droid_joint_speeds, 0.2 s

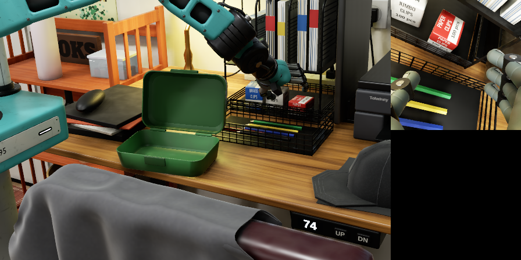R joints -39 69 70 -34 -2 22, 472 590 849, 9 80 -60, 84 26 48, 67, tips 0 -44 122, 19 37 124, 0 37 123, -19 36 123. Camera 978 -633 1283, -50 78 -38, 85 52 -5

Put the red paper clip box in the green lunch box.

[0.03, 0.16, -0.19, -0.24, -0.04, 0.64, 0.47, 0.000, 0.026, 0.000, 0.000, -0.021, 0.000, 0.000, -0.017, 0.000, 0.000, -0.009, 0.000]
